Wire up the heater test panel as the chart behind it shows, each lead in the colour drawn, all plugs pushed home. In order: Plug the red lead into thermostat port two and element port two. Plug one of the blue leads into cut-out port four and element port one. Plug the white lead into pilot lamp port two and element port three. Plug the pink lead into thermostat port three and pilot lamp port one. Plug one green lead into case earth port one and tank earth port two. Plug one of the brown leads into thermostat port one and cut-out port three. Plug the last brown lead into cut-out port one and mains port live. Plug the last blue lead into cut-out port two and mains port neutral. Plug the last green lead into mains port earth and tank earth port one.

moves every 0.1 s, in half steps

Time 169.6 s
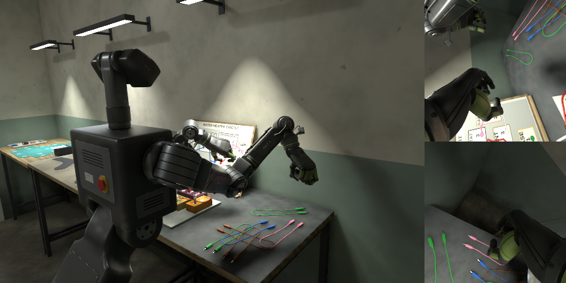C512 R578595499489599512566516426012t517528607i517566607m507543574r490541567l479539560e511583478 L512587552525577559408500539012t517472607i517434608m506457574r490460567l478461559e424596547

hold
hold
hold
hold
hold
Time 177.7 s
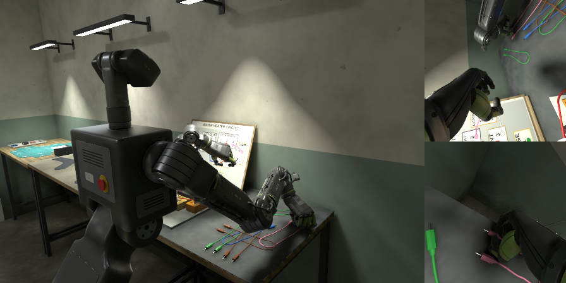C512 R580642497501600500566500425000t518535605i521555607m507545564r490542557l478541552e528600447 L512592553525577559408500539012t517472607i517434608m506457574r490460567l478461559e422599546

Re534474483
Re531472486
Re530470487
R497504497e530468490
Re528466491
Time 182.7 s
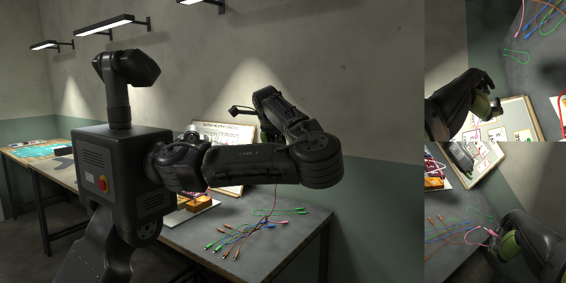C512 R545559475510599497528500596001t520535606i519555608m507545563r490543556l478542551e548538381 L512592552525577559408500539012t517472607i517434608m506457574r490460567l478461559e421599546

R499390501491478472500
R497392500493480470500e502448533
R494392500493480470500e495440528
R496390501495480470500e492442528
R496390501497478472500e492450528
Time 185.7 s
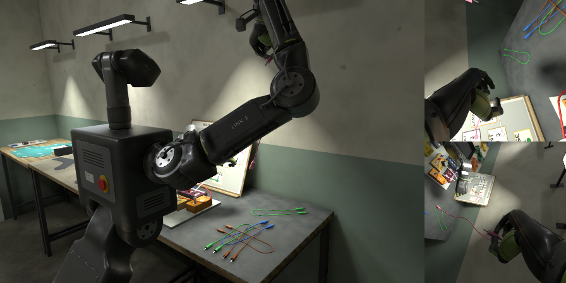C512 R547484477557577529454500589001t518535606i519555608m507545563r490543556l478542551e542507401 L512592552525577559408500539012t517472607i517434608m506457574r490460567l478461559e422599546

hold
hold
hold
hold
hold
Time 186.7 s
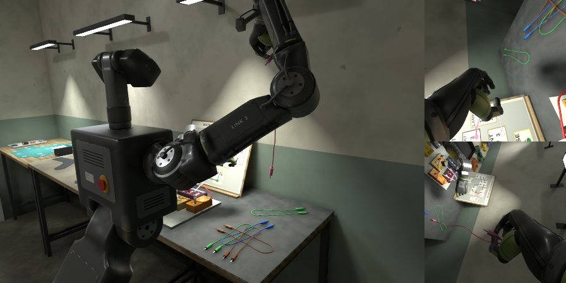C512 R547484477557577529454500589001t518535606i519555608m507545563r490543556l478542551e542507401 L512592552525577559408500539012t517472607i517434608m506457574r490460567l478461559e422599546

hold
hold
hold
hold
Ri502488492
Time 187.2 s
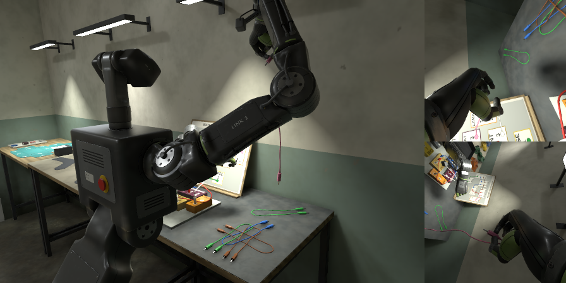C512 R547484477557577529454500589001t518535606i519555608m507545563r490543556l478542551e542507401 L512592552525577559408500539012t517472607i517434608m506457574r490460567l478461559e422599546

hold
hold
hold
hold
hold
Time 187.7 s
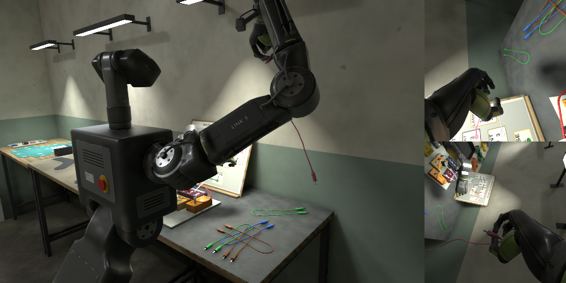C512 R547484477557577529454500589000t517535606i522555608m507545563r490543556l478542551e542507401 L512592552525577559408500539012t517472607i517434608m506457574r490460567l478461559e422599546

hold
hold
hold
hold
hold
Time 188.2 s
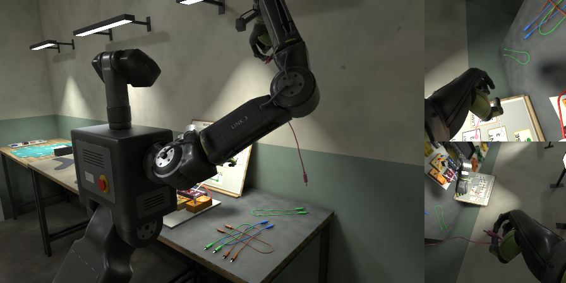C512 R547484477557577529454500589000t517535606i522555608m507545563r490543556l478542551e542507401 L512592552525577559408500539012t517472607i517434608m506457574r490460567l478461559e422599546

hold
hold
hold
hold
hold
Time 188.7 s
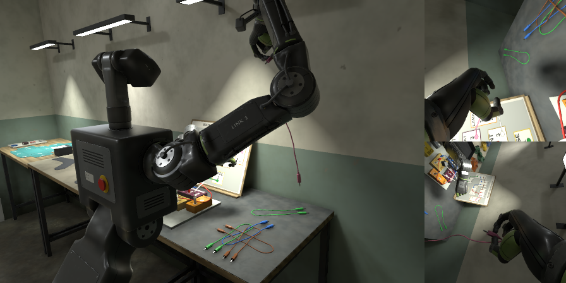C512 R547484477557577529454500589000t517535606i522555608m507545563r490543556l478542551e542507401 L512592552525577559408500539012t517472607i517434608m506457574r490460567l478461559e422599546

Rt503511495
hold
hold
hold
hold
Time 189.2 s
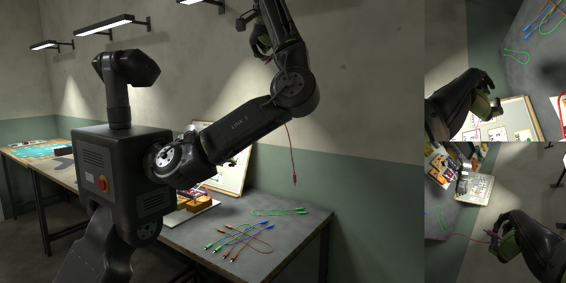C512 R547484477557577529454500589000t518535606i522555608m507545563r490543556l478542551e542507401 L512592552525577559408500539012t517472607i517434608m506457574r490460567l478461559e422599546

hold
hold
hold
hold
hold
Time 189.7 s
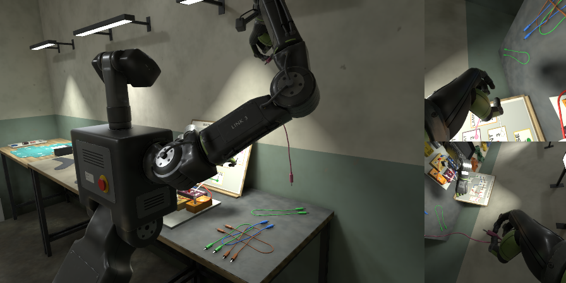C512 R547484477557577529454500589000t518535606i522555608m507545563r490543556l478542551e542507401 L512592552525577559408500539012t517472607i517434608m506457574r490460567l478461559e422599546

hold
hold
hold
hold
hold
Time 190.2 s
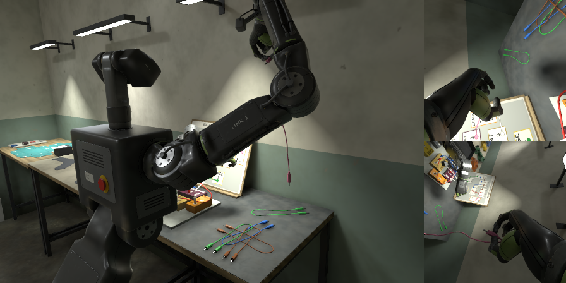C512 R547484477557577529454500589000t518535606i522555608m507545563r490543556l478542551e542507401 L512592552525577559408500539012t517472607i517434608m506457574r490460567l478461559e422599546

hold
R490498504 L489500503496502501500
R483498509500496500500t503510495 L479500507489504506500
R473498516500492500500i499489492 L465502513480508509500
R466498520499490499500t502509496 L455502517475512512500
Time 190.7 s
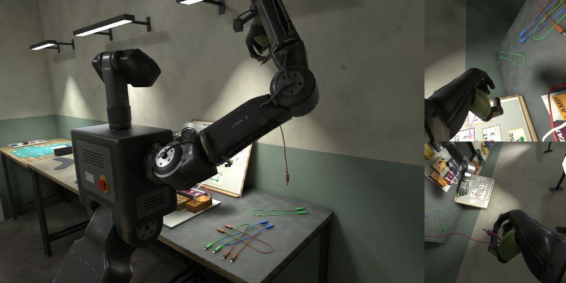C512 R543485479556577531451500587001t520535606i522555608m507545563r490543556l478542551e542506402 L507593554524584549410500544012t517472607i517434608m506457574r490460567l478461559e419598548

R463496523499490499500i499490493 L449504517472514514500
R462498524500490500500 L451502516472514517500
R461510526501488501500 L451502516473514519500
R454526530500486500500t502509496 L451502516473514519500
R445546536500484500500e510514507 L452502515473514519500
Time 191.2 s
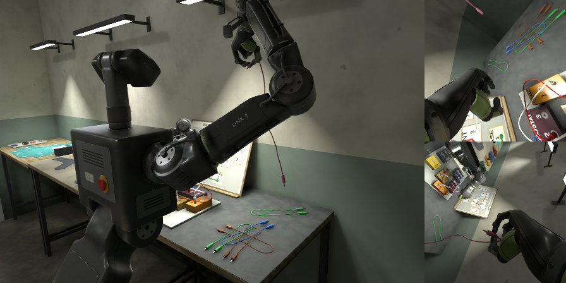C512 R532489487552577537441501581001t519534606i524555608m507545563r490543556l478542551e543506406 L493595557514596522417500556012t517472607i517434608m506457574r490460567l478461559e413595552

R438558543501480499500e513520504 L451502516473514519500
R437566544500480500500 L453504516476512519500e486480517
R434568544500480500500 L456504513479512519500e480474520
R434568544501480501500 L466502509483508514500e483478517
R440568542501480501500 L479500507489506509500e487482513
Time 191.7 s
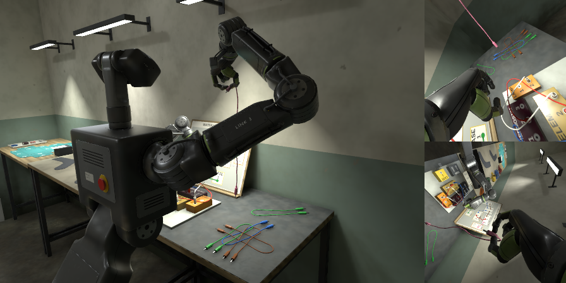C512 R514508500544577547427500568001t519534606i524555608m507545563r490543556l478542551e546511410 L482596560501600501423500564012t517472607i517434608m506457574r490460567l478461559e408590557

R448568536500482500500 L489500503
R454566530500484500500
R461566526500488500500
R465566522500490500500
R469564520501490501500
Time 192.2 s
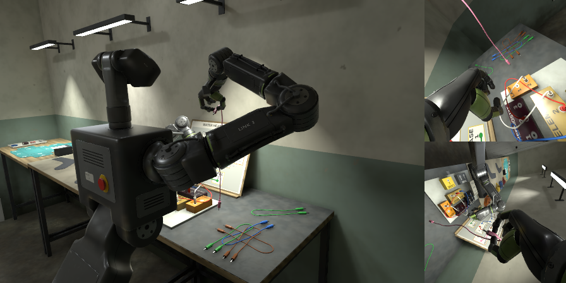C512 R502527508538577552419501558001t519534606i524555608m507545563r490543556l478542551e549517416 L481596560500600500424500565012t517472607i517434608m506457574r490460567l478461559e407588557

R472560517501490501500
R479544513500494500500e504512510
R486530509500496500500
R493530504
R500538506
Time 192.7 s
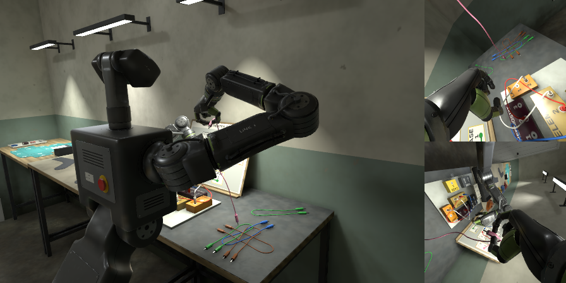C512 R498539511535577554416500554001t519534606i524555608m507545563r490543556l478542551e551521419 L481596560500600500424500565012t517472607i517434608m506457574r490460567l478461559e407589557

R504552507 L500498497
R507562510
R511564517
R517560528e507528513
R526550548e503522525
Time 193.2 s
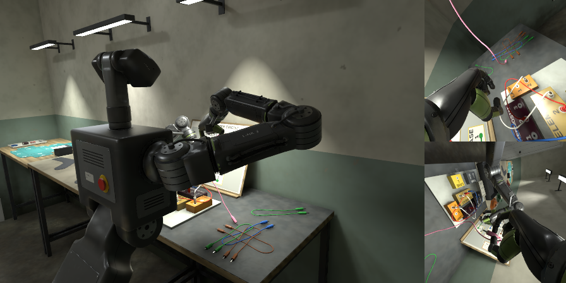C512 R502556517535577554416500554001t519534606i524555608m507545563r490543556l478542551e553529421 L482596560500600500424500565012t517472607i517434608m506457574r490460567l478461559e407588557

R536538566
R540534573
R542532575
R540534573500500500500
R542536572499500501500
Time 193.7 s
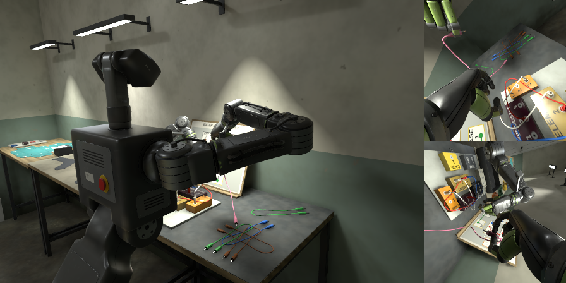C512 R513566538535577553416500554001t519534606i524555608m507545563r490543556l478542551e553536433 L482596560500600500424500565012t517472607i517434608m506457574r490460567l478461559e407588557

R540542570497500503500
R539548569494500503500e486526554
R537556568492500506500e482530558
R537562565490500507500e478536560
R535568562489500509500
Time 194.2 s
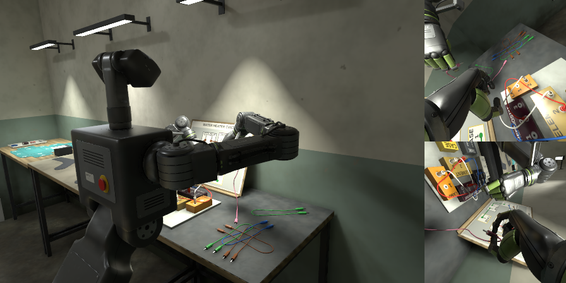C512 R523583558530583546416500554001t519534606i524555608m507545563r490543556l478542551e549545448 L481597560500600500424500565012t517472607i517434608m506457574r490460567l478461559e407589557

R533570558487500510500
R530566555487500510500
R530562549487500507500
R523546537490500507500
R514530522493500504500
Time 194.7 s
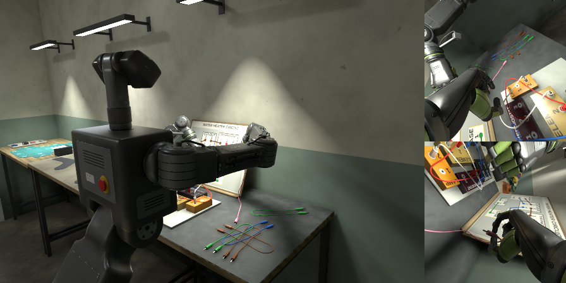C512 R530600571523591536416500554001t519534606i524555608m507545563r490543556l478542551e537555466 L481596560500600500424500565012t517472607i517434608m506457574r490460567l478461559e407589558

R507512510
R503500500
R501498496501502499500
R501498496
hold
hold
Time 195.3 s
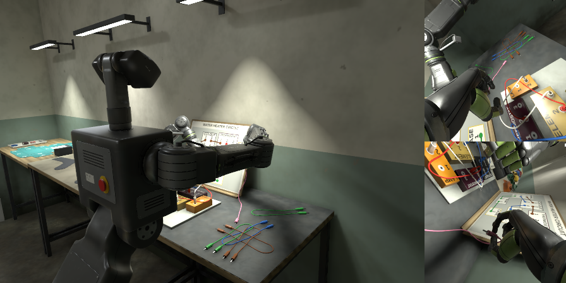C512 R531601572523591535416501554001t519534606i524555608m507545563r490543556l478542551e534556469 L481596560500600500424500565012t517472607i517434608m506457574r490460567l478461559e407589558

hold
R500496494
R501496493
hold
hold
hold
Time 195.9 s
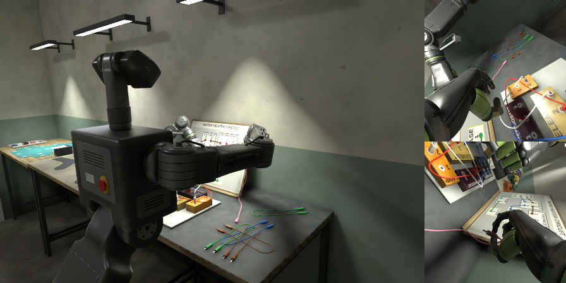C512 R531601572523591535416501554001t519534606i524555608m507545563r490543556l478542551e535556469 L481596560500600500424500565012t517472607i517434608m506457574r490460567l478461559e407589558

hold
R501496476496500504500 L511508483500496500500
R504496453490500507500 L527520467500492500500
R509496431487500510500e535492456 L543532447500488500500
R511494418485500513500 L557542433500486500500
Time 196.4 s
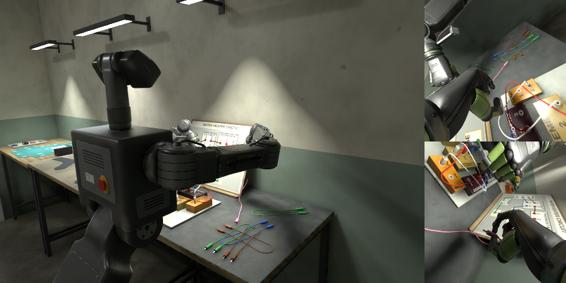C512 R531601565520593531416500554001t519534606i524555608m507545563r490543556l478542551e540555462 L485600556500600500421500562012t517472607i517434608m506457574r490460567l478461559e410592555

R509494428485498510500 L563548427500484500500
R505496452490498507500 L562550426500484500500
R500496477 L560548427501484499500
R497498492497500500500 L562548429501484499500
R496498499497500500500 L562548429499482499500
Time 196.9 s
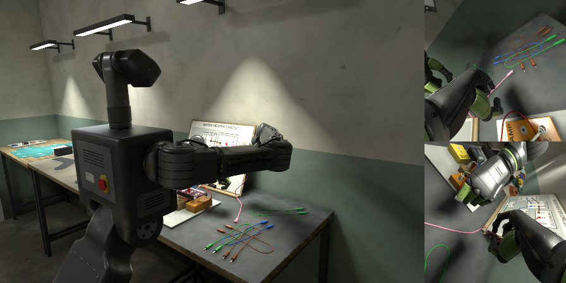C512 R534600552514596522416499554001t519534606i524555608m507545563r490543556l478542551e545555455 L503614537500600500413499549012t517472607i517434608m506457574r490460567l478461559e420601545

L562548429499482499500
Rt503509495i497491494 L560546430501484499500e536510469
L555542436501486499500e534504474
L541532453501488499500
Ri500492496 L525520469500492497500
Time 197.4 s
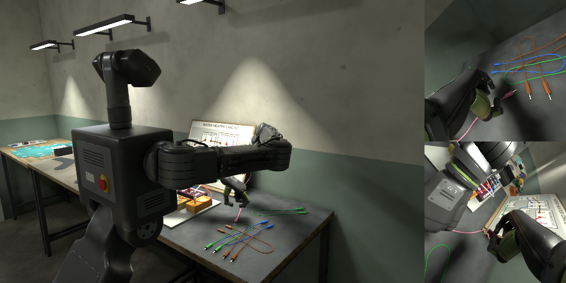C512 R534600552514597521416500554001t521534606i519555608m507545563r490543556l478542551e545555456 L520627519499600500406499535012t517472607i517434608m506457574r490460567l478461559e430604536

L510508484
hold
L499498499500500500500
hold
Rt499509495i501493496
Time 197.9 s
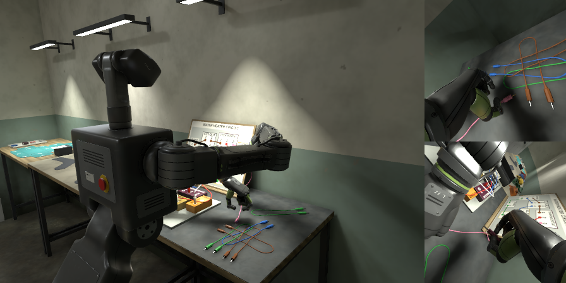C512 R533600552514597521416500554001t522534606i519555608m507545563r490543556l478542551e545555456 L523629516500600500406500533012t517472607i517434608m506457574r490460567l478461559e431605534

hold
hold
hold
R497498500 L496498501
hold
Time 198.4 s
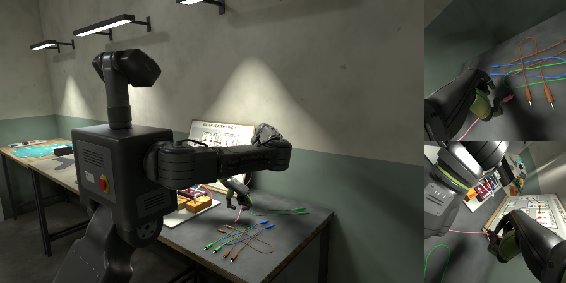C512 R534600552514597521416500554001t520534606i519555608m507545563r490543556l478542551e545555456 L523629516500600500406500533012t517472607i517434608m506457574r490460567l478461559e430605534

R497498500
hold
hold
hold
hold
L496518501
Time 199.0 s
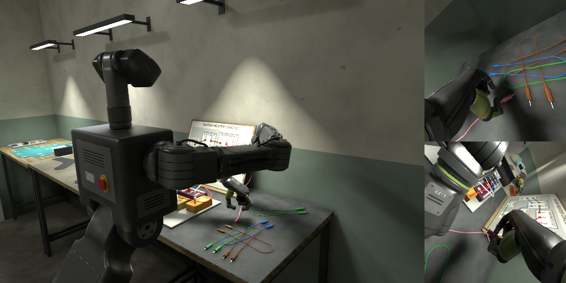C512 R533600552514597521416500554001t520534606i519555608m507545563r490543556l478542551e545555456 L522629516500600500406500533012t517472607i517434608m506457574r490460567l478461559e430605535

L494538503500502500500
L494546500
L496544499500502500500
L497536500
Rt499509495i502492495 L497526500
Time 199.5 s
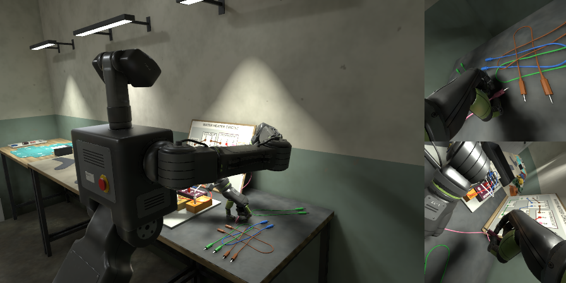C512 R533600552514597521416500554001t520534606i519555608m507545563r490543556l478542551e545555456 L522641516500600500406500535012t517472607i517434608m506457574r490460567l478461559e427608533

L497512500
hold
hold
L499504501
L499506501
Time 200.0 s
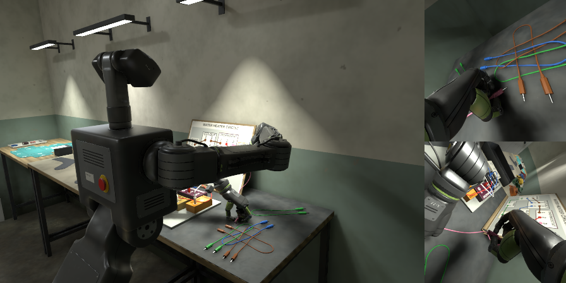C512 R533600552514597521416500554001t519535606i520555608m507545563r490543556l478542551e545555456 L522642516500600500406500535012t517472606i518434607m506457574r490460567l478461559e427609532

L497506500
hold
hold
L497500500
L497496500t500496500i500504501
L497494500
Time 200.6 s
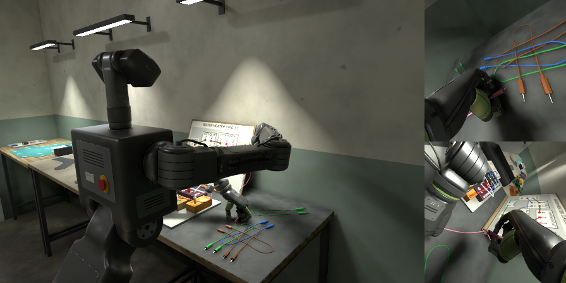C512 R533600552514597521416500554001t519535606i520555608m507545563r490543556l478542551e544555456 L522642516500600500406500535011t517471606i517434608m506457574r490460567l478461559e427609532

Lt500496500i500505500
Li500505500
Lt500498500i501505500
Lt500498500i500505500
Lt501498500i501505500
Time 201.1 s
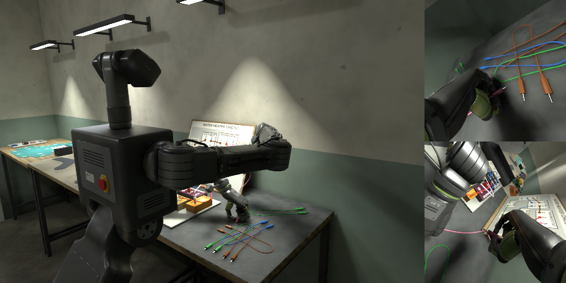C512 R533600552514597521416500554001t519535606i520555608m507545563r490543556l478542551e545555456 L521641516500600500406500534002t517467606i518442608m506457574r490460567l478461559e427609532

Lt500499500i500501500
Lt500500499i500502498r500500499
Lt501497498i501504497m500500497r500500497l501499498
Lt500495497i501506496
L499502499t501495497m500500497r500500497l501499497
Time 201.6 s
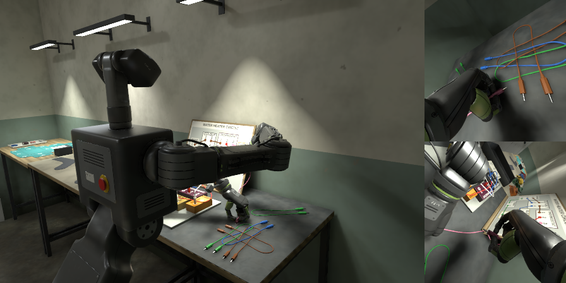C512 R533600552514597521416500554001t519535606i520555608m507545563r490543556l478542551e545555456 L522641516500600500406500534001t518466606i519444607m506456572r490460564l479460558e427609532

L499504499t500494498i501506498m500500497r500500497
Lm500500497r500500497l500500498
Lm500500497r500500497l500500498
Lm500500497r500500497l500500498
hold
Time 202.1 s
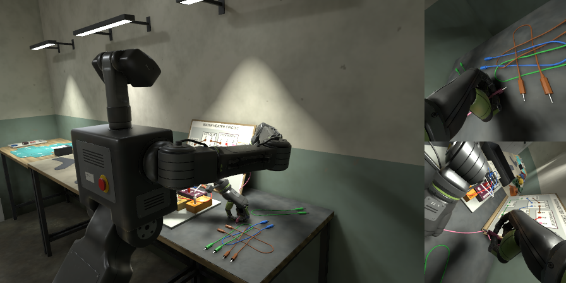C512 R533600552514597521416500554001t519535606i520555608m507545563r490543556l478542551e545555456 L522642516500600500406500534000t517466606i519444608m506456567r490460560l479460554e427609532

L497500500t501493497i501506497m500500497r500499497l500499498
L497484500t501492496i501508496m500500497l500499498
L496462504501498499500t501491496l500499498
L493434510507496496500i502509495m500499498r500499499
R496496499501500499500 L489416514511494494500t501491496l500499499
